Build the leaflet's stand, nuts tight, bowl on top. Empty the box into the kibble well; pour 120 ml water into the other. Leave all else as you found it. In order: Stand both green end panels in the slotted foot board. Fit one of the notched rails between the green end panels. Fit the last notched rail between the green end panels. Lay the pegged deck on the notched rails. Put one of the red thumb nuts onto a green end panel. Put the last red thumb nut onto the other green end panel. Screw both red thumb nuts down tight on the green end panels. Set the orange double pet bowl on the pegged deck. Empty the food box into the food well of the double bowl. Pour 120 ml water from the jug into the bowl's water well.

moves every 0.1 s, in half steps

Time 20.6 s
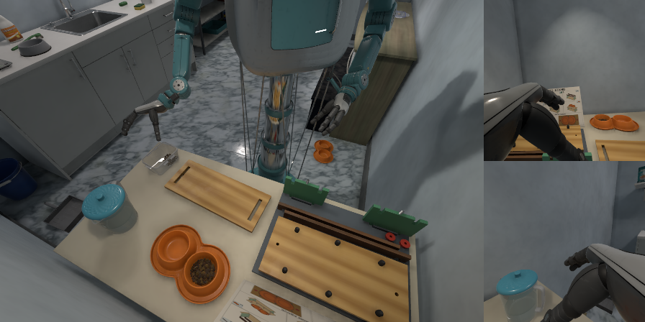C549 R406634393480566428403476504096t515488623i521606624m504606625e449562479 L562626391430565469501544590096t515512623i521394624m504394625e628575483

hold
B499502496
B495507484
B491514469
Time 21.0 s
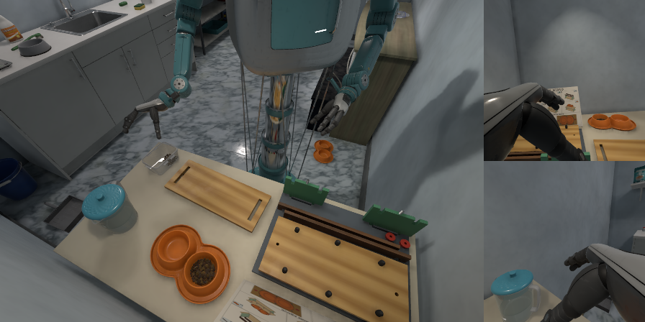C549 R406635399478567429403476507096t515488623i521606624m504606625e451562481 L561626392430565472504544590096t515512623i521394624m504394625e629575482

B487521455
B485527444
B483531436
B482533432
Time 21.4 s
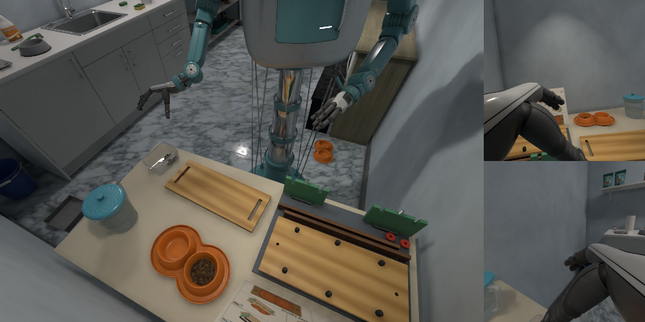C549 R409634433466566434406476525096t515488623i521606624m504606625e466562504 L561626398426565485520544588096t515512623i521394624m504394625e643575475

B481533431
B482532434
B484528440
B487523450
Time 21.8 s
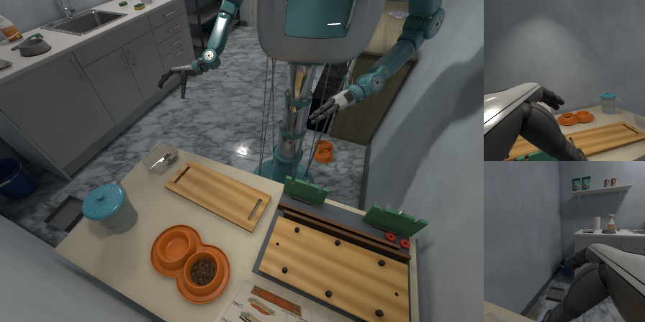C549 R420634469453566441413476543096t515488623i521606624m504606625e490562528 L562626405424565500537544582096t515512623i521394624m504394625e657575463

B490517462
B494511477
hold
hold
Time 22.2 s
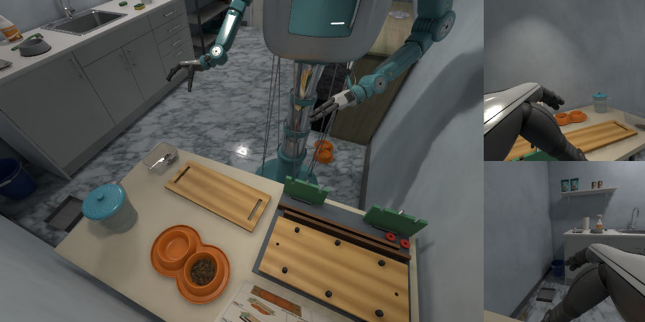C549 R424634478450566444415476548096t515488623i521606624m504606625e501562535 L562626407424565504542544580096t515512623i521394624m504394625e662575458

hold
hold
hold
hold
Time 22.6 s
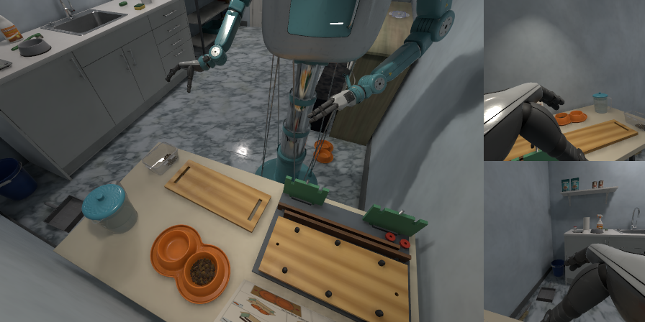C549 R424634478450566444415476547096t515488623i521606624m504606625e500562535 L562626407424565504542544580096t515512623i521394624m504394625e662575458

hold
hold
R500500498
R507502485498496498500
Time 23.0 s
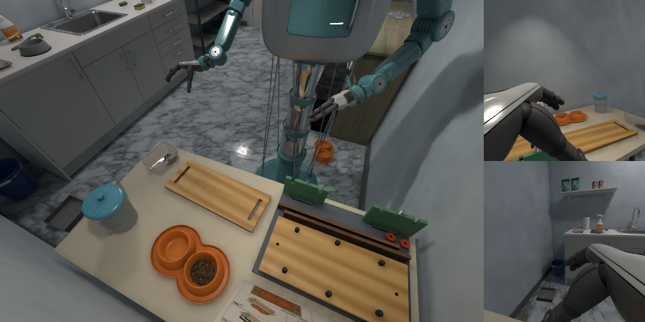C549 R424634477450566444415476547096t515488623i521606624m504606625e500562535 L562626407424565504542544580096t515512623i521394624m504394625e662575458

R518504454490488497500
R534506408481478494500e500520480
R558506364475466490500e503528470
R584498325466454485500e502534460
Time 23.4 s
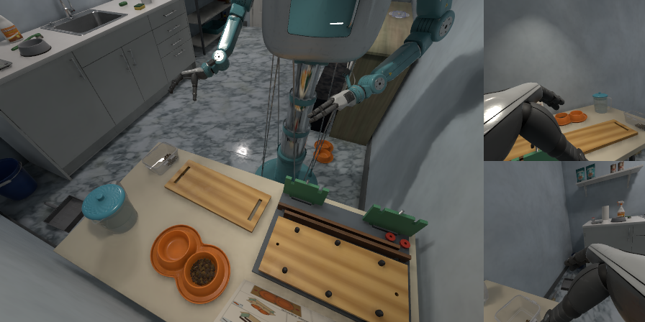C549 R434635454467559426406488532096t515488623i521606624m504606625e500566531 L562626407424565504542544580096t515512623i521394624m504394625e662575458

R614486297462442481500e499540450
R648470279460432478500e498544440
R680452272460422476500e497544430
R709434282466414475500e494544418
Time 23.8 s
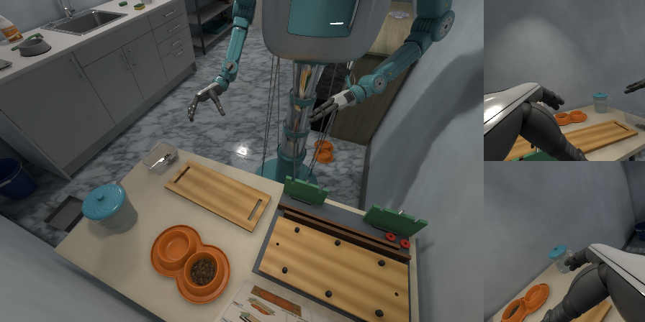C549 R470627406519536409402506482096t515488623i521606624m504606625e501575518 L562626407424565504542544580096t515512623i521394624m504394625e662575458

R731422304474408478500e492540410
R742414337483406486500e489536403
R737416375493408495500e486528397
R721424411505414506500e486520393
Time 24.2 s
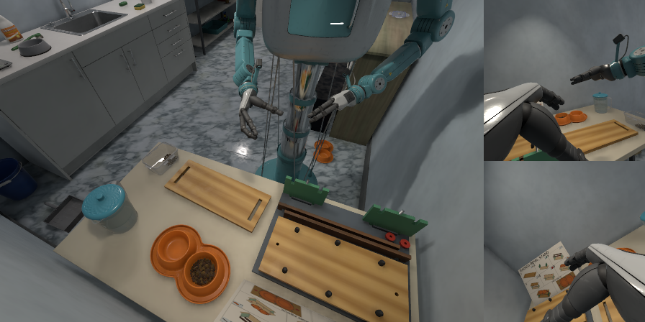C549 R522609375575524439435509424096t515488623i521606624m504606625e501583497 L562626406424565504542544580096t515512623i521394624m504394625e662575458

R693438440512424517500e486512391
R659454461519438528500e486504391
R620464473522454538500e486496395
R580472476518470545500e489490401
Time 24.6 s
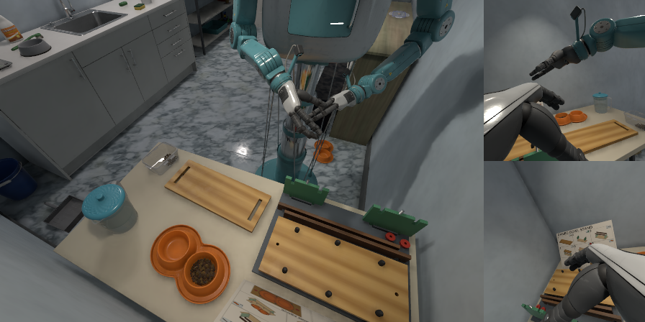C549 R554600369584549477468511406096t515488623i521606624m504606625e499584475 L562626406424565504542544580096t515512623i521394624m504394625e662575458

R546476476514484547500e491484408
R520474474510496547500e492480418
R504470474506506542500e495478428
R494470474501512534500e497480442
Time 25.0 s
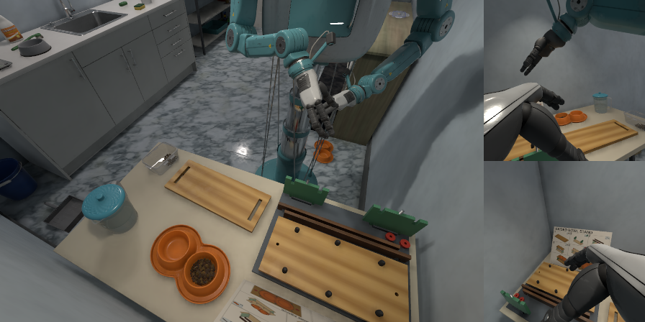C549 R557596363564574482466506406096t515488623i521606624m504606625e497580457 L562626406424565504542544580096t515512623i521394624m504394625e662575458

R490472479499512528500e498482454
R488476483498510520500e499486466
R493484489497508512500e498490478
R498492496e499496490
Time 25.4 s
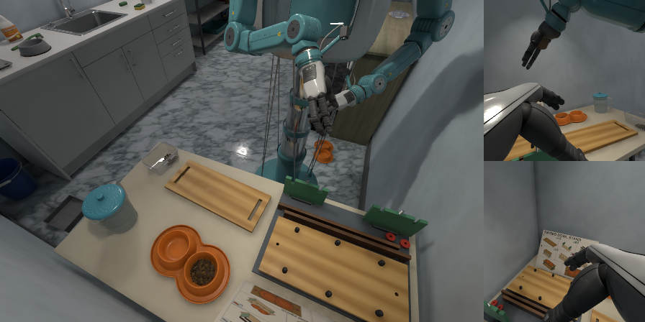C549 R555592360552582476459500409096t515488623i521606624m504606625e497577450 L562626406424565504542544580096t515512623i521394624m504394625e662575458

R498498500
hold
hold
L502500496
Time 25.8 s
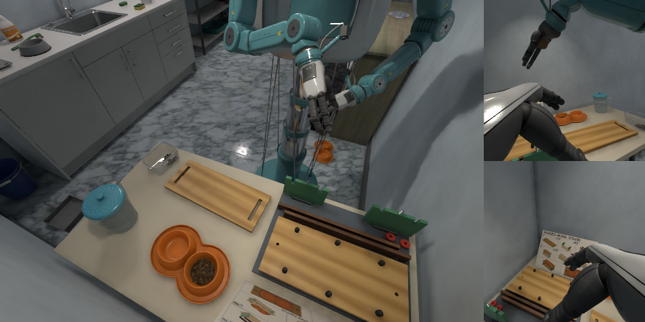C549 R554592360552582476459500409096t515488623i521606624m504606625e497577449 L562626406424565504542544580096t515512623i521394624m504394625e662575458

L504500474493496493500t500494501i500506501m500506500
L507500449485490487500t500489501i500511501m500512500
L512498431480486482500t500489501i500512501m500512500
L517498420480484478500t500488500i500512500m500512500
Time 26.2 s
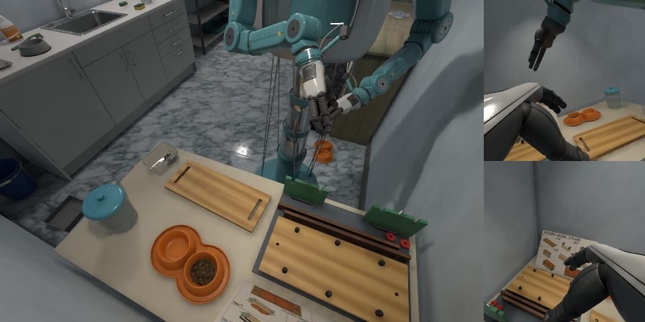C549 R554592360552582476459500409096t515488623i521606624m504606625e497577449 L564626394432572491541548578080t515501624i521407626m504406625e661576456

L520494416478484476500t500488500i500511500m500512500
L522492416478484476500t500488500i500511500m500512500
L526488415479484474500t500488500i500511500m500512500
L528486417481482474500t500494500i500506500m500507500
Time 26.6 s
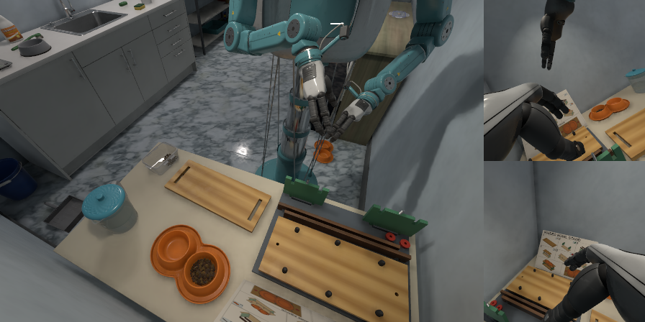C549 R554592360552582476459500409096t515488623i521606624m504606625e497577449 L570625375448581472541552575051t515486625i521421626m504421625e659577451

L533484419483482473500t500489499i500507499m500503499
L535482420485482473500t500501500i500503500m500502500
L537478422485484471500t500497500i500503500m500503500e506490451
L539476426487484471500t501486497i500510498m500506499e505488449
